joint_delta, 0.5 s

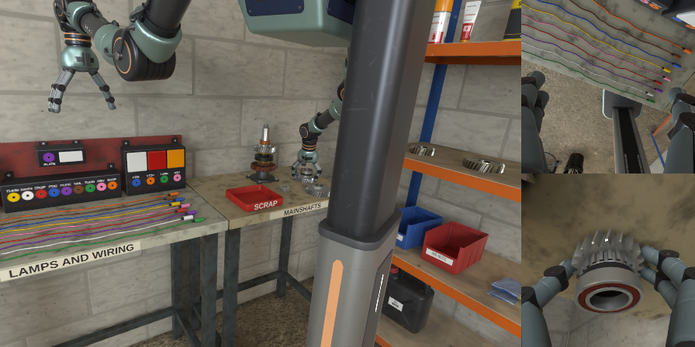R joints 1 37 48 31 -45 -38, 351 -631 20, 13 -26 -96, 94 33 4, 69, tips 0 -44 146, 12 42 147, -12 42 147. L joints 42 -7 73 -5 -115 92, 606 186 340, 0 0 -100, 0 -100 0, 126, tips 0 75 145, 12 -74 147, -12 -74 147. Torso joints 918. Base. Camera -283 598 449, 56 -77 -30, -80 -60 6

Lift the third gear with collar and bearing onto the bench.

R500500500500499500513t500493500i500507500m500507500 L501500499500500500500 B500500500
